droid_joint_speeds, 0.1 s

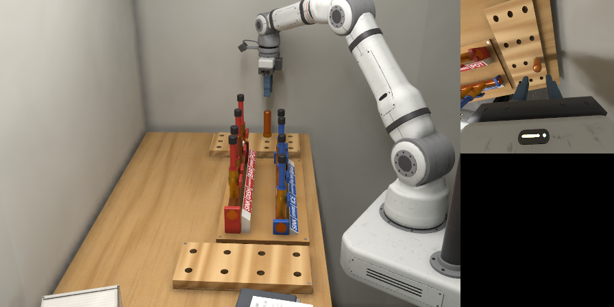R joints 22 38 71 0 71 -45, 653 -234 191, 0 0 -100, 41 -91 0, 35. Torso joints 473. Base. Camera -246 1136 749, 55 -71 -43, -80 -61 -2

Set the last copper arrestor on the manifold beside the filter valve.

[0.01, 0.10, 0.17, 0.05, -0.26, -0.51, 0.68, 0.000, 0.000, 0.000, 0.00]
